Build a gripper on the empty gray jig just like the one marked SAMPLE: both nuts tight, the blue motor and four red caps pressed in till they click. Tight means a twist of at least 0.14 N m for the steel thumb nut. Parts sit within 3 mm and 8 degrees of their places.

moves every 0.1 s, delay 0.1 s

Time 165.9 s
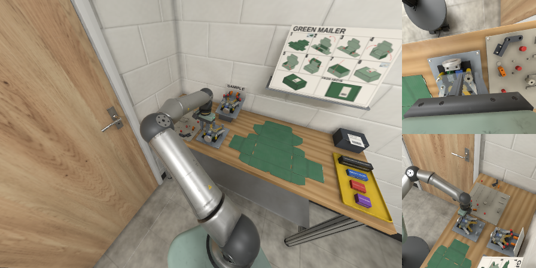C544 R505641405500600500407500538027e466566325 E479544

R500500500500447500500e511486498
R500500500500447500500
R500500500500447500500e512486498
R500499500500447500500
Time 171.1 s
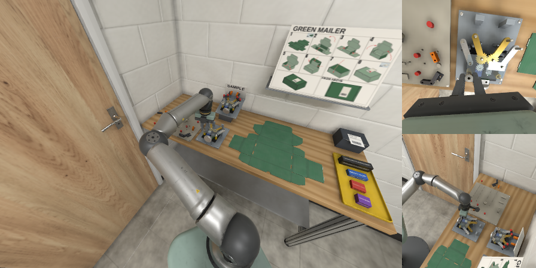C544 R505641405500600500595500469018e455589330 E479544

R499500500500500500510
R499500500500500500508
hold
hold
R501501500500488500500
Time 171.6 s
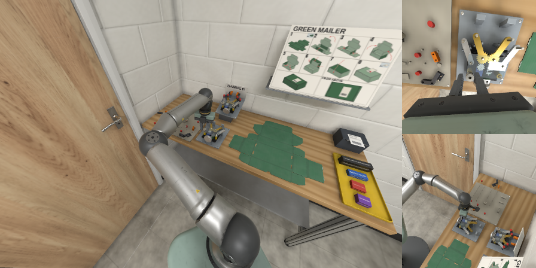C544 R504641405500600500595500469026e455589330 E479544

R501500500500467500500e502493499
R501500500500453500500
R500500500500449500500e502490497
R500500500500449500500
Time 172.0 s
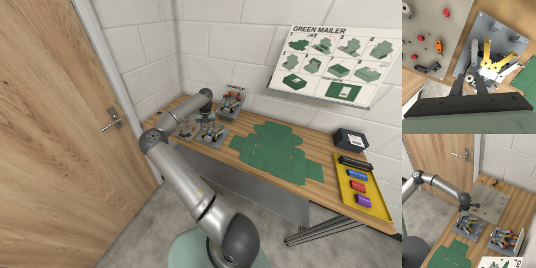C544 R504641405500600500598500520026e456585329 E479544

R500500499500449500500e503489498
R500500500500449501500
R500500500500449500500e505488498
R500499500500449500500
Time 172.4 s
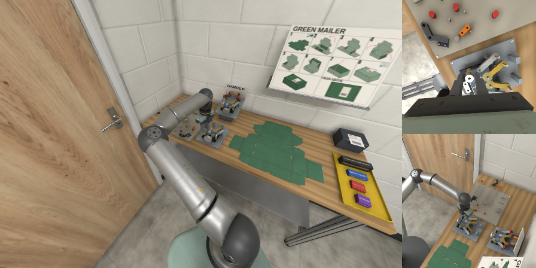C544 R504641405500600500555500583026e458579328 E479544

R500500500500449500500e505488498
R501500500500449500500
R500500500500449500500e506487498
R500499500500449500500
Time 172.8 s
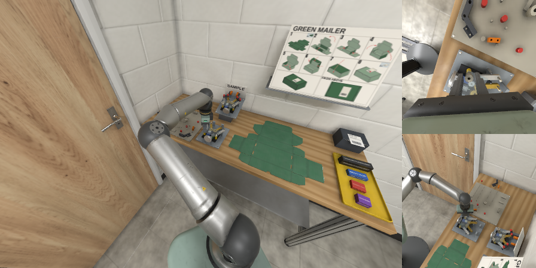C544 R505641405500600500481500598026e461574327 E479544

R500500500500449500500e508486498
R500500500500449500500
R500500500500449500500e509486498
R500500500500449500500
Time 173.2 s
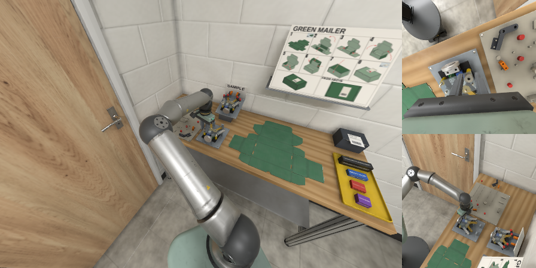C544 R505641405500600500417500556026e465567326 E479544

R500500500500449500500e510486498
R500499500500461500474
R500500500500481500500
hold
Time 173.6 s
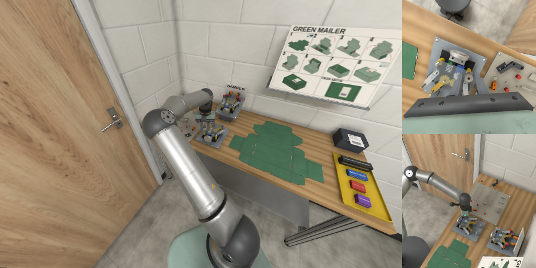C544 R505641405500600500400500496019e468563325 E479544

hold
R499500500500512500500
R499500500500532500500e492511501
R499500500500546500500
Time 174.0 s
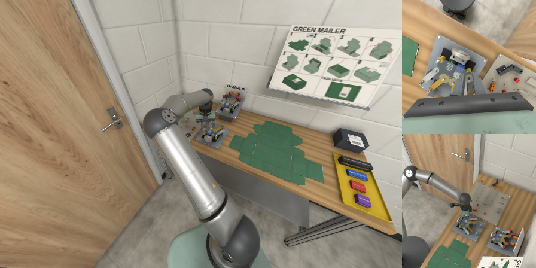C544 R505641405500600500400500508019e467564325 E479544

R499500500500550500500e489516502
R499500500500550500500
R499500500500550500500e490515503
R500500500500550500500
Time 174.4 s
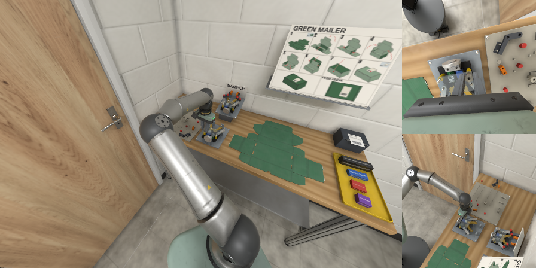C544 R505641405500600500433500574019e462571326 E479544

R500500500500550500500e492515502
R500500500500550500500
R500500500500550500500e493514502
R500500500500551500500
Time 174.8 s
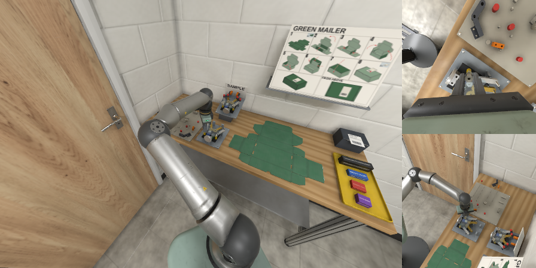C544 R505641405500600500502500600019e459577327 E479544

R500500500500551500500e495514503
R500500500500551500500
R500500499500551500500e495513502
R500500499500540500500
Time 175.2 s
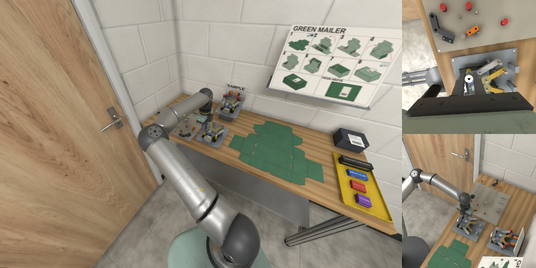C544 R504641405500600500571500571019e457582328 E479544

R500501499500519500500
hold
hold
R499501500500500500510
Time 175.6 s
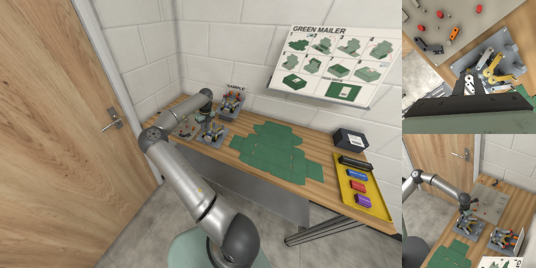C544 R505641405500600500586500550018e457584328 E479544

R499501500500500500508
R500500500
hold
hold
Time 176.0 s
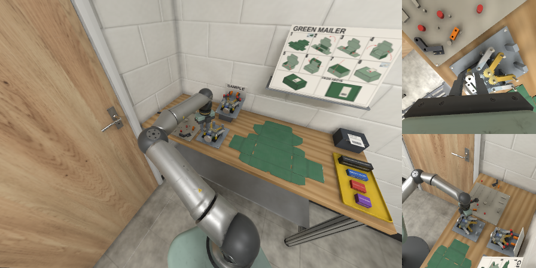C544 R504641405500600500586500550026e457584328 E479544

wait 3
R500492500
R499484502500497500506
R493484509501482500500e505492501
R486489516501466500500e506494503
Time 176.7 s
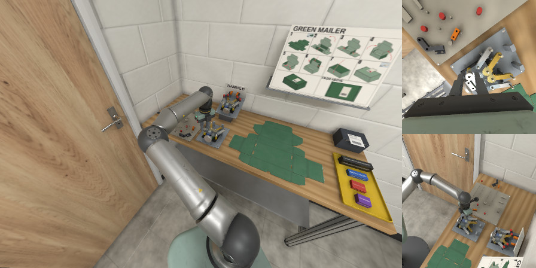C544 R504637406500600501584500555032e458581328 E479544

R482497520502459500500e507495504
R482502521502456500500e507497505
R482505522502455499500e507499506
R482505522503455499500e507500507
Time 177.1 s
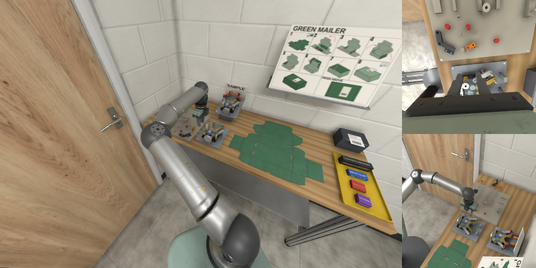C544 R497636415500600503535497594032e461580331 E479544

R482505522503456499500e507502507
R482504522503456498500e508502508
R481505522503455498500e509502509
R482505521503455497500e509504510
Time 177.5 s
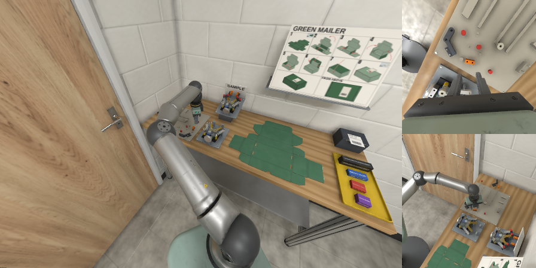C544 R489638425499600506468494594032e465580335 E479544

R482505521503456497500e510505511
R481504522503456497500e511507512
R482504522503455496500e512508513
R482505522503455496500e514509512
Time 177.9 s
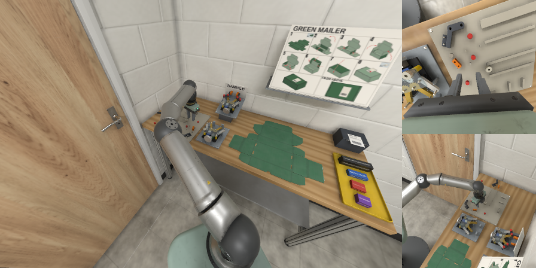C544 R480640435499600510415494552032e470584340 E479544

R482505521504457496500e513511515
R484505520503461496500
R488507514502472497500
R494509509502483499500
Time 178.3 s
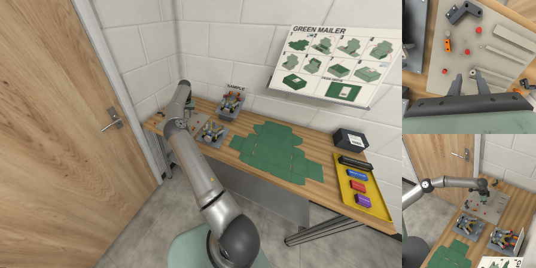C544 R473642443498599513400499493032e477589346 E479544

R496506504501492500500
R499503501
hold
hold
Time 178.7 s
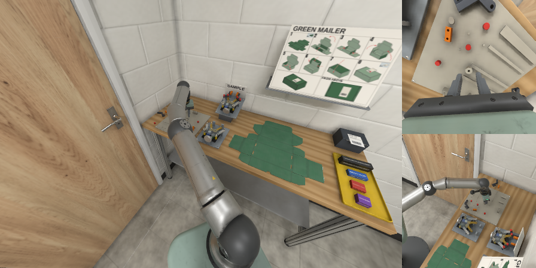C544 R472645445497599513402500483032e477590347 E479544

hold
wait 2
R500508501500501500500
R500516501
R500519501
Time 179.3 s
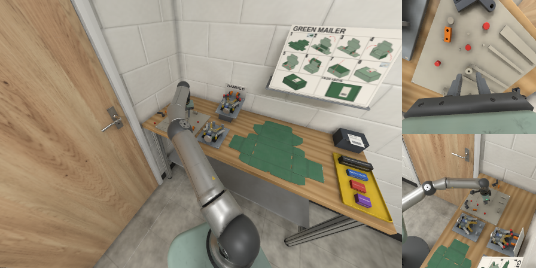C544 R472647445497599514401500484032e477591347 E479544

R500516501
R500510501
hold
hold
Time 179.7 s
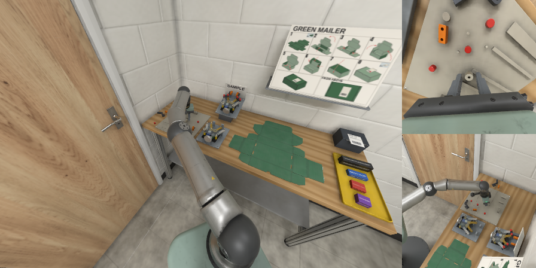C544 R472653446497599513401500484032e476593347 E479544

R500500500500500500468
hold
hold
hold
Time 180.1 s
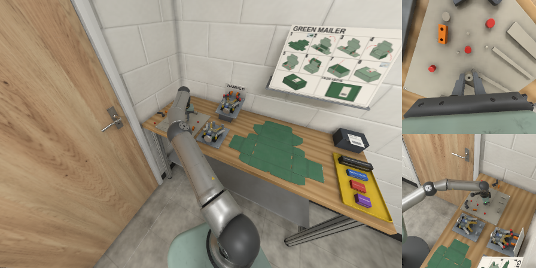C544 R472653446497599513401500484019e476593347 E479544

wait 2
R500492500
R502483498
R510472490e493482490
R519466481
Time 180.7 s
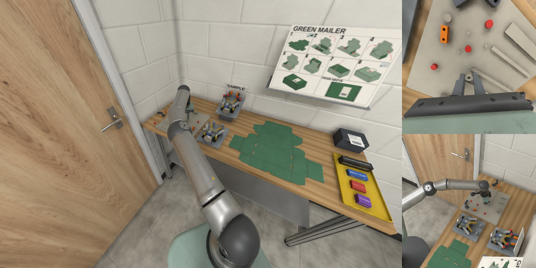C544 R473648445497599513401500484019e475589345 E479544

R529470472
R536479465
R539487462e486469472
R540492461500499499500e489474474
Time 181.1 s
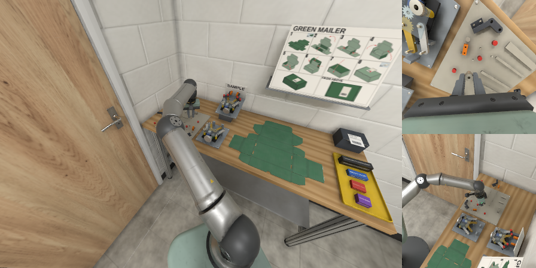C544 R486636432497599514401499484019e468573333 E479544

R541496461e494475477
R541497460e498476479
R541498460e501477482
R541498461e504479484
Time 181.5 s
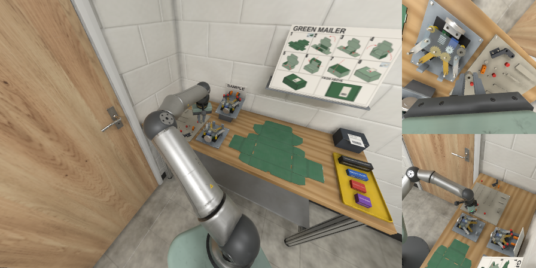C544 R503634414497599515401499483019e467562324 E479544

R540498462499499499500e506480486
R537500465e507482489
R526503475e505489494
R514506487e503496498
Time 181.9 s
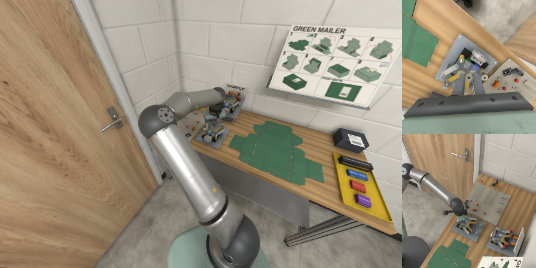C544 R520634398497599514402500482019e469555319 E479544

R506505495e501500500
R502503498e500501501
R500501500e500501501
Re500501501
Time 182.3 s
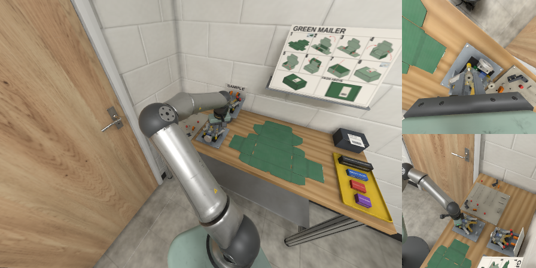C544 R522636396498599514402500482019e470555319 E479544

hold
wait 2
R500502500
R501505500
R501506500
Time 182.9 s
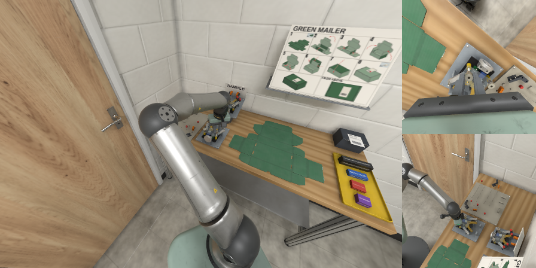C544 R522637396498599514402500482019e470555319 E479544

R500506500
R500506500
R500506500
R500504500
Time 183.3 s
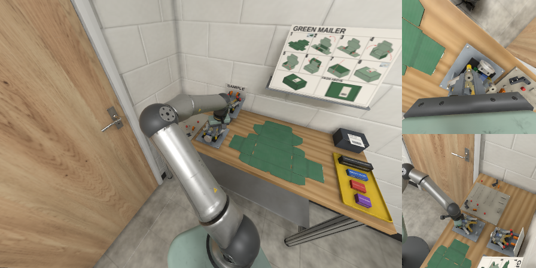C544 R522639396498599514402500482019e470556320 E479544

hold
hold
R500501500500500500510
R500501500500500500507
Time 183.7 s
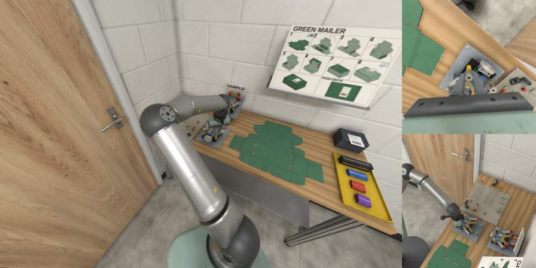C544 R522640396497599514402500482029e470556320 E479544

hold
hold
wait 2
R500493500500499500500
R500486500500496500503
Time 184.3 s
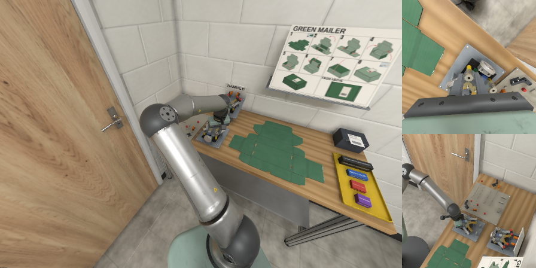C544 R522639396497599514402500481026e470556319 E479544

R500485500500484498500e505492495
R500488500499470496500e508491496
R500493500499463495500e511489498
R501498499498460495500e512489499
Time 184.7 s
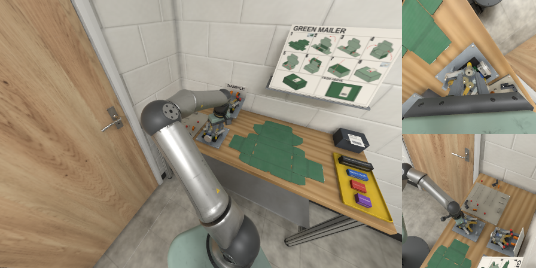C544 R522634396497599512416504446029e473551318 E479544

R500500499498459495500
R500501500499459495500e513491499
R500500500499459496500
R499500500498459497500e513492500
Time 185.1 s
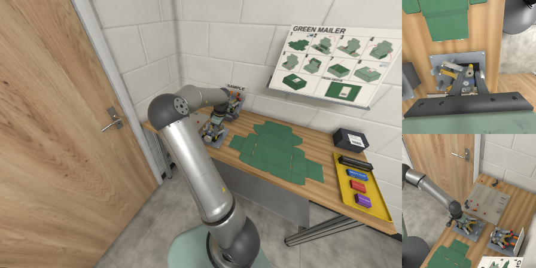C544 R522634396498600508465507407029e479547317 E479544

R501500500498459497500
R500501500498459497500
R500500499498459497500e512493501
R500500499498459498500
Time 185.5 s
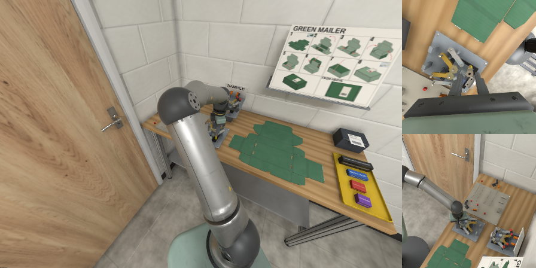C544 R522634395499600504527504404029e485543317 E479544

R500501500498461499500
R501501500498465499500e511497501
R500504500498475499500e510498502
R499507500499486500500e511496502
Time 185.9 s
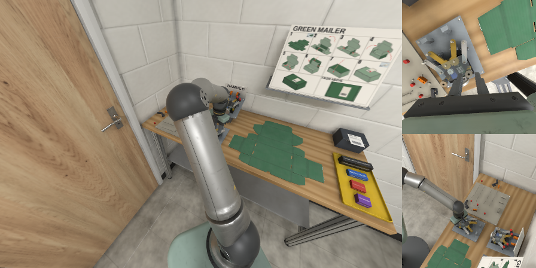C544 R522635395500600500570500429029e491541318 E479544

R500505500500494500500e508497501
R500503500
hold
hold
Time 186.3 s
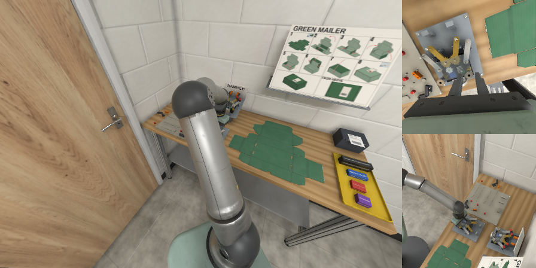C544 R522636395500600500574500433029e493541318 E479544

hold
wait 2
R500504500
R499507500e504499502
R499508500e506499502
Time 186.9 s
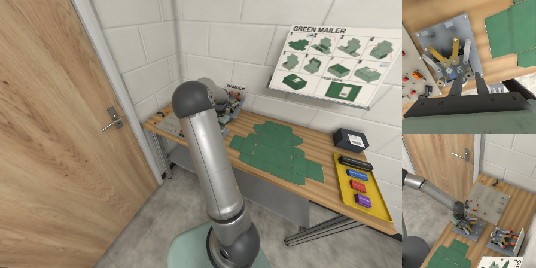C544 R522638395500600500574500433029e493541319 E479544

R500507500e505499502
R500505500
R500501500500500500471
hold
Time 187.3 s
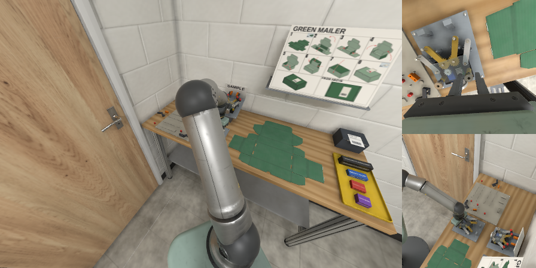C544 R522640395500600500574500433023e495541319 E479544

hold
hold
R500500500500503500500
R500500500500522500500
